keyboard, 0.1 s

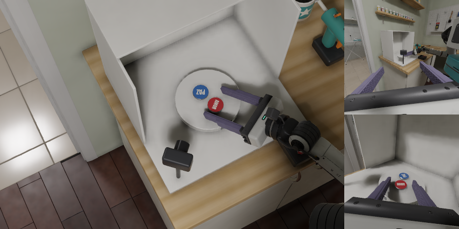R 90 1403 620, -78 36 51, 55 0 84, 76. L -170 1230 45, 32 18 93, 94 -15 -30, 128. Camera 2315, -2 92 39, 100 2 0

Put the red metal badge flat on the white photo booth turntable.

R> d3 r11 s3 l1
